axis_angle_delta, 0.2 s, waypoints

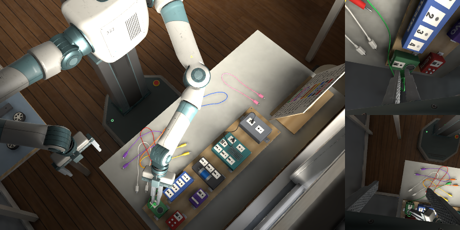R 394 -456 353, 0 0 -100, 0 100 0, 128. L 642 -352 88, 29 -50 -81, 87 50 0, 12. Base. Camera 937 -375 1589, -33 21 -92, 68 73 -7

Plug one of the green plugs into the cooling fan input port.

right position: 0.0 0.0 0.0
left position: 0.0 0.1 0.1; gripper: 0.0
base: 0.0 0.0 0.0
